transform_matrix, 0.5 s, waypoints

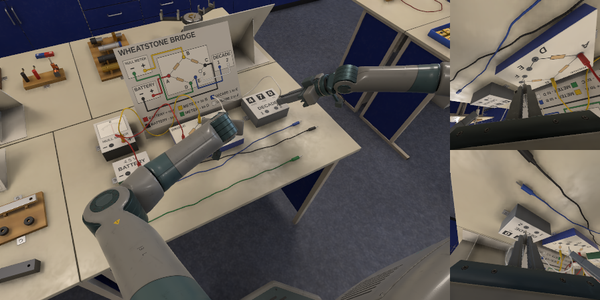R 743 -314 106, 61 35 -71, -50 87 0, 11. L 744 -64 88, 60 -35 -71, 51 86 0, 11. Base. Camera 171 249 828, 51 -29 -81, -46 -89 3
right matrix: -0.617 -0.497 0.610 0.743 -0.351 0.868 0.352 -0.314 -0.704 0.002 -0.710 0.106; gripper: 0.011
left matrix: -0.617 0.506 0.603 0.744 0.361 0.863 -0.355 -0.064 -0.700 -0.001 -0.714 0.088; gripper: 0.011
base: 0.000 0.000 0.000

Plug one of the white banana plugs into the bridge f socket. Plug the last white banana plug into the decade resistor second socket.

right matrix: -0.617 -0.497 0.611 0.742 -0.352 0.868 0.350 -0.313 -0.704 0.001 -0.710 0.104; gripper: 0.000
left matrix: -0.616 0.506 0.603 0.745 0.361 0.863 -0.354 -0.061 -0.700 -0.001 -0.714 0.084; gripper: 0.000
